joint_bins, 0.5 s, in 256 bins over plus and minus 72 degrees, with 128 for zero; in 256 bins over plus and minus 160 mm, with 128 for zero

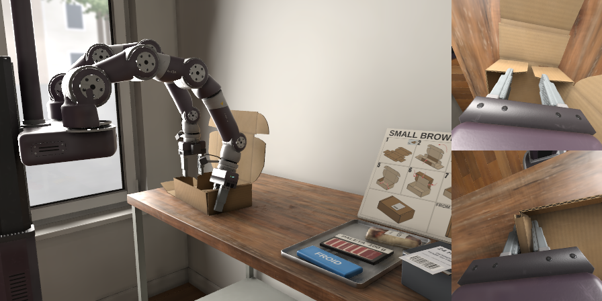R joints -5 67 21 64 -2 51 6, 436 -165 26, -38 -6 -92, -2 100 -6, 22. L joints -12 50 22 83 0 26 -78, 478 97 88, -1 0 -100, 100 -1 -1, 56. Torso joints 859. Base. Camera -128 -1233 411, 49 86 -16, 87 -50 -3

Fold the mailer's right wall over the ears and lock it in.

128 129 128 128 126 128 130 61 128 128 128 128 128 128 128 158 128 128 128 128
